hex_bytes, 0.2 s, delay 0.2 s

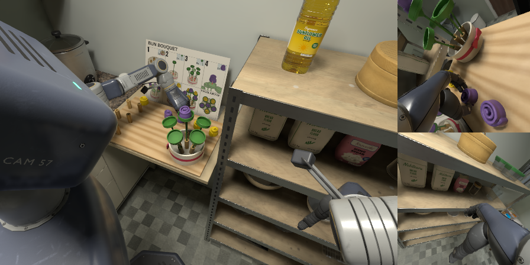R 274 413 180, -3 99 17, 86 -7 51, 96, tips 15 -12 123, 21 106 124, 4 106 125, -13 107 122, -28 104 102. L -61 655 738, 21 97 16, -58 -1 81, 36, tips 15 -22 124, 24 -74 125, 7 -73 125, -10 -40 64, -21 -39 58. Base. Camera 699, 2 72 69, 100 -3 0

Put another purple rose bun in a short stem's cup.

8008008008008008000008008008008008008008008008008008008008008008007F17F97CE800800800C9F7FA7F17FD80180C7FA8008148028017FB7EF7FA7F97F3800800800
